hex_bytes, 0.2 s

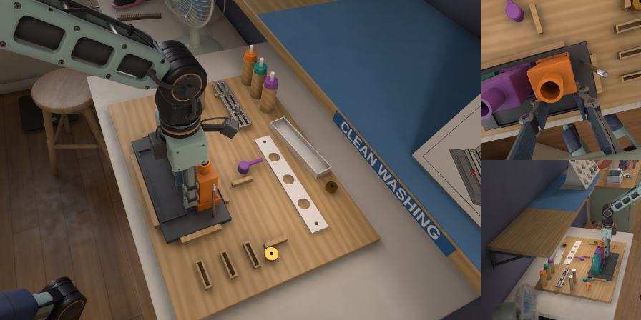R -63 587 392, 0 100 0, 42 0 -91, 42. Base. Camera 671, 6 78 62, 100 -8 0

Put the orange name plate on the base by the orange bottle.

7FF800842800800800C19800800800
